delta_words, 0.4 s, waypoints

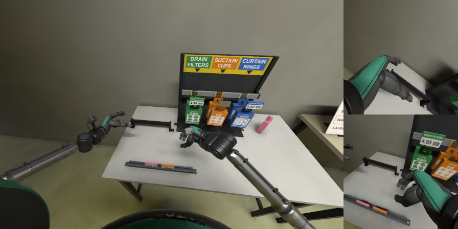R 51 455 298, -49 87 6, 12 -1 99, 23, tips 15 28 125, 24 66 126, 6 65 126, -10 40 66, -21 39 60. L -258 464 450, 76 38 52, 57 -1 -82, 96, tips 15 12 123, 24 -105 125, 6 -107 125, -10 -40 66, -21 -39 59. Base. Head 6 43. Camera 652, 0 69 73, 100 0 0

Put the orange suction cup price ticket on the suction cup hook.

R left 43 down 127 near 56 tipaway 0 open 1t500500500i500501500m501501500r500500500l500500500 L right 0t500500500i500500500m500500500r500500500l500500500 B500500500
